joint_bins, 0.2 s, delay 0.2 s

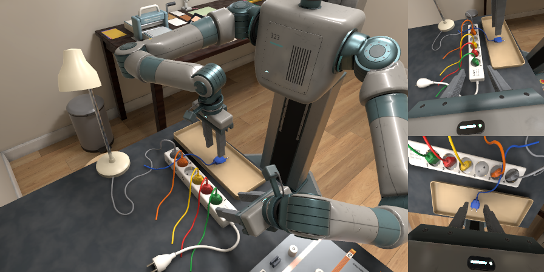R joints 81 22 -80 119 -88 98 105, 448 -31 78, -11 3 -99, -14 -99 -1, 46. L joints 48 38 -34 98 -82 92 -52, 586 146 87, -12 -71 -69, -99 16 1, 68. Torso joints 604. Camera 953 383 708, -55 -51 -66, -68 73 0

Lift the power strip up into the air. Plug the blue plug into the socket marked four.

128 128 128 128 128 128 128 92 128 128 128 128 128 128 128 135 128
